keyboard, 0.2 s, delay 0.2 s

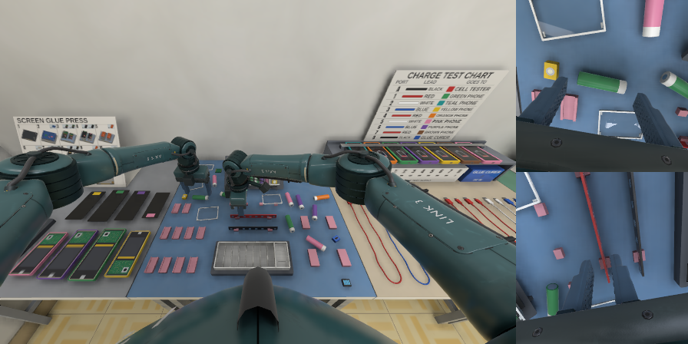R -59 509 377, 0 100 0, 0 0 -100, 22. L -239 514 467, 0 100 1, 100 0 -7, 80. Base. Head 0 41. Camera 562, 0 66 75, 100 0 0

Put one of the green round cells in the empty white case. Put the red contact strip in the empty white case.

-
